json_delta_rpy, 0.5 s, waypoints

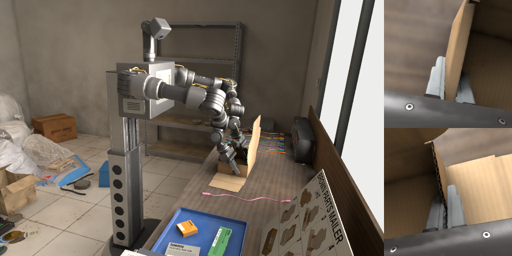R 561 -86 31, 59 -9 -81, -15 -99 0, 2. L 580 143 24, 42 -6 -91, -14 -99 0, 9. Base. Camera 637 -1297 611, -25 93 -29, 96 27 3

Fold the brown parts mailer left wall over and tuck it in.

{"right": {"position": {"x": 4.7, "y": -1.1, "z": -5.4}, "rotation": {"roll": -0.5, "pitch": -1.9, "yaw": 0.0}, "grip": 0.00}, "left": {"position": {"x": -1.3, "y": -0.6, "z": -11.5}, "rotation": {"roll": -0.2, "pitch": -0.9, "yaw": -0.5}, "grip": 0.06}}
